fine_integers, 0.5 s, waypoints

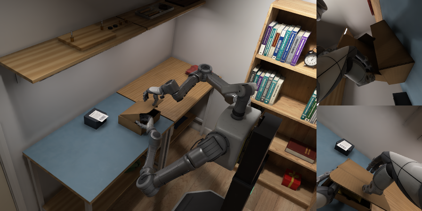R 650 -42 999, 18 0 -98, 98 2 17, 49, tips 13 19 134, 25 83 135, 6 84 135, -11 84 131. L 662 52 892, 98 4 -18, -9 96 -26, 7, tips 15 -31 134, 24 -54 134, 6 -55 136, -11 -59 132. Base. Camera -189 1282 2161, 40 -69 -60, -82 -56 10
65011,-4189,99906,21073,21496,1857,4856,1335,1862,13381,2464,8314,13542,620,8362,13518,-1119,8413,13094,66156,5239,89216,-2647,17323,-1619,695,1538,-3133,13428,2357,-5429,13363,635,-5466,13552,-1097,-5935,13159,0,0,0

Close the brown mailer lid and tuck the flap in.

65003,-4193,99881,20954,21596,1884,5010,1341,1752,13391,2462,8299,13542,618,8368,13514,-1117,8431,13097,66155,5156,89214,-2646,17325,-1620,3652,1396,-2131,13432,2456,-7377,13575,636,-7516,13541,-1100,-7573,13156,-31,-2,-1
